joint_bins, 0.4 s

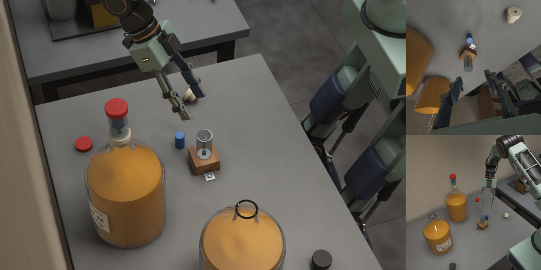R joints -2 57 -19 82 32 77 6, 486 2 183, -41 37 -84, -60 -80 -6, 64. Torso joints 399. Base. Camera 735 969 1286, -17 -61 -77, -97 26 1

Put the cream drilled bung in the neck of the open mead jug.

169 173 127 78 129 160 130 119 128 128 128 128
